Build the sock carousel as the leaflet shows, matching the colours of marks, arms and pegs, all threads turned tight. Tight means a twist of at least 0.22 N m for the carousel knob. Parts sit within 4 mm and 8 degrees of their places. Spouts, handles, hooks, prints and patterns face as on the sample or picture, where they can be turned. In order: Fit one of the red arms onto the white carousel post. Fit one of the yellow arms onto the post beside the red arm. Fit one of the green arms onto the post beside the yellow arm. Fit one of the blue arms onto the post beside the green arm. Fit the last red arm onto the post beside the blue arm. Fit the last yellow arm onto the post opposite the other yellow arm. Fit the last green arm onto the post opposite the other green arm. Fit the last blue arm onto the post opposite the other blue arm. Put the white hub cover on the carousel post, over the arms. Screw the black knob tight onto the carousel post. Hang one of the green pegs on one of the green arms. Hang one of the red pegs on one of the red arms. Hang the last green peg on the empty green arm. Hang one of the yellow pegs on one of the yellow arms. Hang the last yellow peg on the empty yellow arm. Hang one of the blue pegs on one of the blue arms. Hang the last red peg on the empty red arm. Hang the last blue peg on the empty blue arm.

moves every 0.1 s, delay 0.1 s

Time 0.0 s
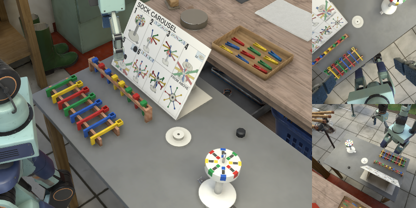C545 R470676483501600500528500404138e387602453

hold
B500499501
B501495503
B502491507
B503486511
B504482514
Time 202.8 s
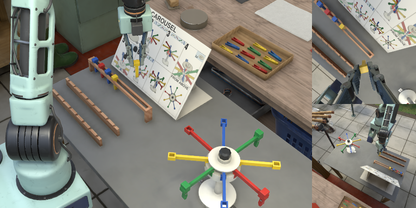C545 R487720516500600501600500508020e436612455

R537495463499523500500
R538495464499523500500
R539496464500523500500
R540496464500523499500e510501499
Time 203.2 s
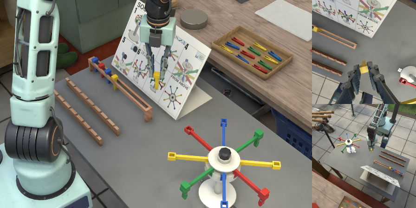C545 R504718500499600501596501473020e441611451

R540495465499523499500e511503503
R540495466499523500500e515505504
R541495465500524500500e517506504
R542495465500524499500
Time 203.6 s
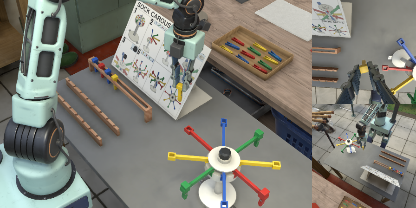C545 R522716484499600501580501440020e447613453

R541495466499523499500
R542496466499523499500
R542496467500523499500
R542495466500524499500
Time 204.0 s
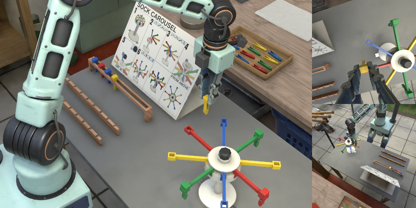C545 R541714470500600500554500416020e458617455

R542495466500524500500e531517505
R541496467500522500500e532519503
R542496467500522499500e534520498
R543495466500523499500
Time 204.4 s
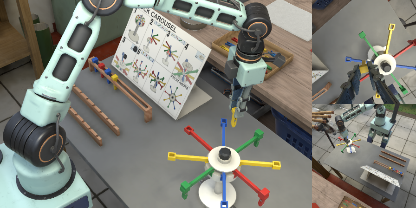C545 R560711455500600500521500402020e473626456

R542495466500521499500
R542496466500517499500
R540498468500512499500
R534502472500508499500
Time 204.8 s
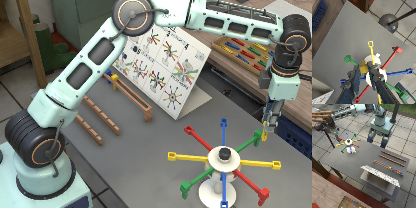C545 R578710440500600500495500400020e491637448

R526507479500504499500
R515510489
R505511497
R500507500
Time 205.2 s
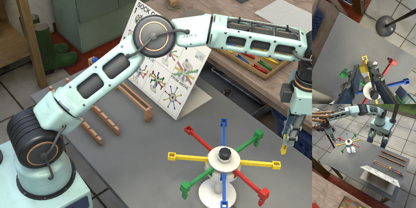C545 R585714434500600500491500400020e498643444

hold
R500500500
hold
R499501500
R498504500
